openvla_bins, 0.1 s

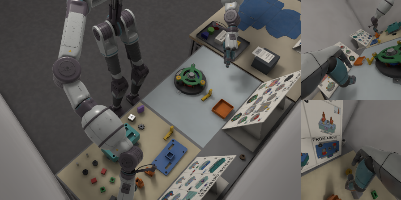R -98 458 1341, -3 57 82, -28 78 -55, 20, tips 24 30 134, 26 87 135, 8 54 93. L 431 -212 1698, -4 88 47, 0 -47 88, 18, tips 22 -31 153, 23 -85 155, 9 -54 92. Base. Camera 2249, 3 -56 -83

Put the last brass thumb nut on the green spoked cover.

128 129 130 128 128 128 44 128 128 128 128 128 128 128 128 128 128 128 128 128 128 128 40 128 128 128 128 128 128 128 128 128 128 128 128
